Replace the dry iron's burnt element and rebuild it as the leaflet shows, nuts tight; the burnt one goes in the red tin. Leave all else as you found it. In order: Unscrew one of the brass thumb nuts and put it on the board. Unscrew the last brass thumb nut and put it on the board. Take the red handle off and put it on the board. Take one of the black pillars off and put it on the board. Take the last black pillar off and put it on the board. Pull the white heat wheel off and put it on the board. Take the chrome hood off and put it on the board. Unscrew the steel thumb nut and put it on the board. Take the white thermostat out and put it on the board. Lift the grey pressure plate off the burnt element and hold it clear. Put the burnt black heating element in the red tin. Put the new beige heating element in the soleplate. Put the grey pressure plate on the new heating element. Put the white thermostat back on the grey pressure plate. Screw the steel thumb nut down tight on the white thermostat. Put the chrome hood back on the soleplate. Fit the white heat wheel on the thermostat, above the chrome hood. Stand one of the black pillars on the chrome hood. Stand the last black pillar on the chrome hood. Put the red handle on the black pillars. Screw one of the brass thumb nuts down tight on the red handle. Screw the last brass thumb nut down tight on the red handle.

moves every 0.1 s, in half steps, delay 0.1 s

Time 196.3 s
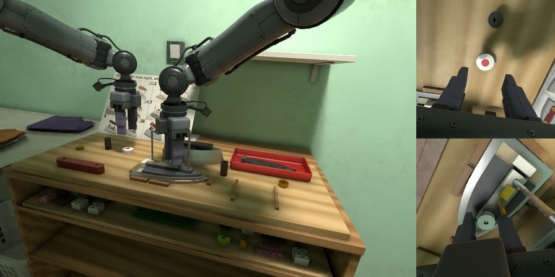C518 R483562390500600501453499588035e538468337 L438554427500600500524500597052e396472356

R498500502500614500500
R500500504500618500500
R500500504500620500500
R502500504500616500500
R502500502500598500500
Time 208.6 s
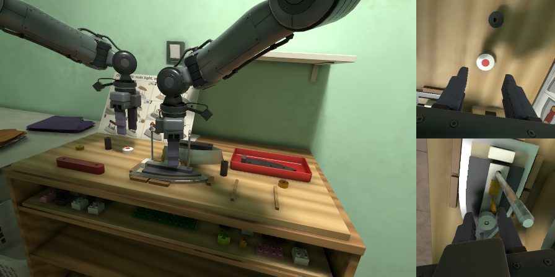C518 R483563390501600500474500597035e536470334 L438555427500600500524500597052e396473356

R502500498500486500500
R498500500498546500500
R496500504500594500500
R496500504500616500500
R498500504500620502500
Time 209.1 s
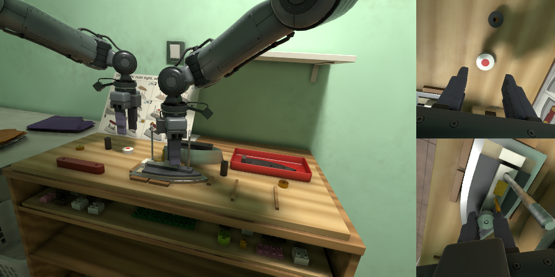C518 R483563390501600500480500598024e536470333 L438554427500600500524500597052e396473356

R498500504500620502500
R500500504500616500500
R500500504500598500500
R500500504500576500511
R500500502500544500500
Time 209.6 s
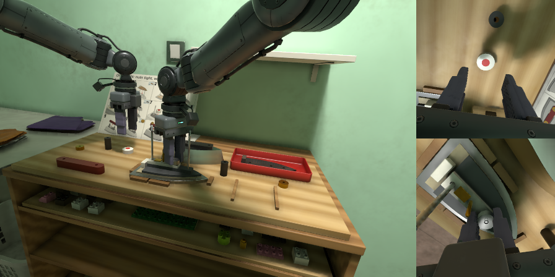C518 R483563391501600500574500567024e527474321 L438555427500600500524500597052e396473356

hold
R500500502502504500500
hold
R500500500500502500500
hold
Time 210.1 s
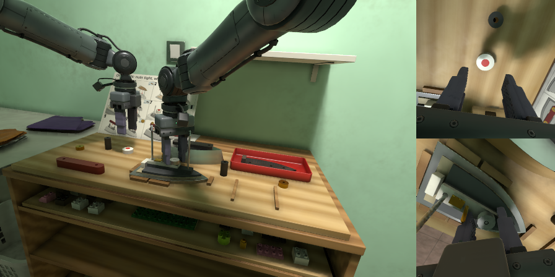C518 R483563391501600500586499551035e526474319 L438554427500600500524500597052e396473356

hold
hold
R500500500500472500500
R498500498500440500500
R500500498500412500500
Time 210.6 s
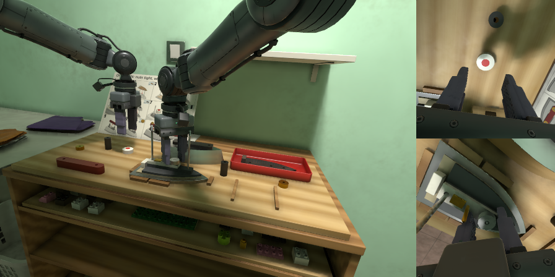C518 R483563391500600500582500558035e526474320 L438554427500600500524500597052e396473356

R498500498500394500500
R500500498500386500500
R498500496498384500500
R500500496498384500500
R500500498498392502465
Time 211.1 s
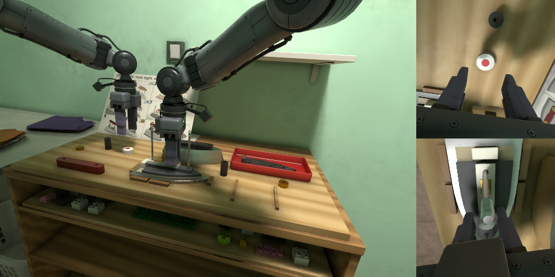C518 R482563390501600501485500599035e536470334 L438554427500600500524500597052e396473356

R502500498498434500500
R500500498500486500500
R496500500500546502500
R498500504500594500500e476520448
R500500504500616500500
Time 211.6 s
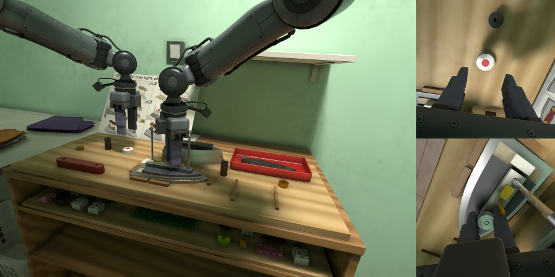C518 R483563390500600500469500595024e535470333 L438555427500600500524500597052e396473356

R500500504500620500500
R502500504500618500500
R502500504500614500500
R502500502500598500500
R502500502500574500511
